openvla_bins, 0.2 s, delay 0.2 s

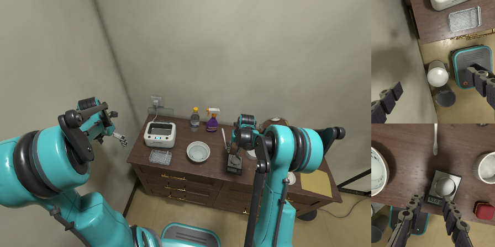R 281 157 942, -1 65 76, 98 15 -12, 36. L -358 106 797, 0 65 76, 98 15 -13, 116. Camera 968, 0 -65 -76

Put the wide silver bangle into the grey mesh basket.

128 131 132 128 128 128 80 128 128 128 128 128 128 255
